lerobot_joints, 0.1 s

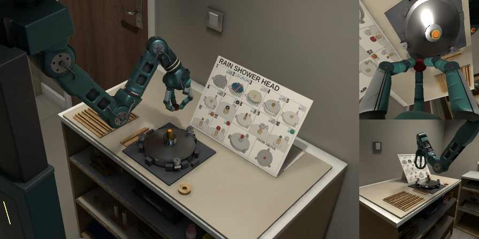R joints 15 28 116 -32 -111 -151, 470 -163 182, 0 0 -100, -42 91 0, 22, tips 0 -18 151, 18 10 152, -17 10 151. Torso joints 675. Base. Camera -667 -927 1171, 66 43 -61, 57 -82 3
{"j1.pos": 15.4, "j2.pos": 27.5, "j3.pos": 116.1, "j4.pos": -31.7, "j5.pos": -111.5, "j6.pos": -150.8, "grip.pos": 15, "thumb_x.pos": 0.0, "thumb_y.pos": -17.9, "thumb_z.pos": 151.5, "index_x.pos": 17.9, "index_y.pos": 10.3, "index_z.pos": 151.6, "middle_x.pos": -16.8, "middle_y.pos": 9.7, "middle_z.pos": 151.3, "t1.pos": 674.7, "forward.pos": 0.0, "left.pos": 0.0, "turn_left.pos": 0.0}

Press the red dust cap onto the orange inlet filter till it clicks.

{"j1.pos": 20.1, "j2.pos": 22.1, "j3.pos": 123.8, "j4.pos": -27.4, "j5.pos": -111.6, "j6.pos": -156.6, "grip.pos": 5, "thumb_x.pos": 0.0, "thumb_y.pos": 3.1, "thumb_z.pos": 140.4, "index_x.pos": -9.7, "index_y.pos": -5.4, "index_z.pos": 133.2, "middle_x.pos": 10.2, "middle_y.pos": -3.3, "middle_z.pos": 134.3, "t1.pos": 674.7, "forward.pos": 0.2, "left.pos": 0.0, "turn_left.pos": 0.0}
